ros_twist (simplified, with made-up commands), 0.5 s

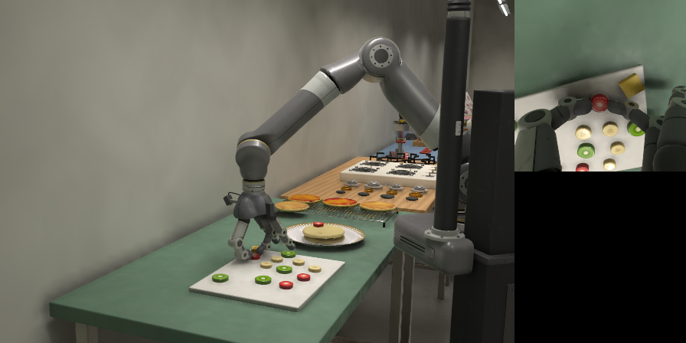R 242 526 20, 1 -2 -100, 49 -87 2, 23, tips 0 -25 158, 30 121 160, 0 22 161, -30 116 164. Base. Camera -1220 970 510, 94 -29 -17, -29 -96 1

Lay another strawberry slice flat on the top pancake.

twist: {linear: {x: 0.000, y: 0.000, z: 0.008}, angular: {x: 0.00, y: 0.00, z: 0.00}}
gripper: {position: 0.020}
thumb: {thumb_x: 0.000, thumb_y: 0.000, thumb_z: 0.000}
index: {index_x: 0.000, index_y: 0.000, index_z: 0.000}
middle: {middle_x: 0.000, middle_y: 0.000, middle_z: 0.000}
ring: {ring_x: 0.000, ring_y: 0.000, ring_z: 0.000}
cmd_vel: {linear: {x: 0.000, y: 0.000}, angular: {z: 0.000}}
